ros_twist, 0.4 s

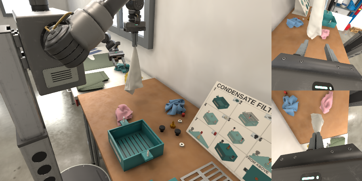R 480 -2 1211, -1 0 -100, -99 17 1, 2. L 498 212 1022, -16 -89 -42, -98 18 0, 56. Base. Camera -50 -816 1454, 48 73 -48, 83 -55 0

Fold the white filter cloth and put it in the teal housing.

right_twist: {linear: {x: 0.000, y: 0.000, z: 0.000}, angular: {x: 0.00, y: 0.00, z: 0.00}}
right_gripper: {position: 0.005}
left_twist: {linear: {x: 0.000, y: 0.000, z: 0.000}, angular: {x: 0.00, y: 0.00, z: 0.00}}
left_gripper: {position: 0.056}
cmd_vel: {linear: {x: 0.000, y: 0.000}, angular: {z: 0.000}}
